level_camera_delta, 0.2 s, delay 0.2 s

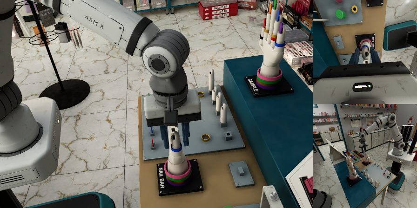R -11 476 485, 0 100 2, -100 0 -6, 33. Camera 649, -7 60 80, 99 12 0

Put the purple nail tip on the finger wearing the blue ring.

R495460517500500500482
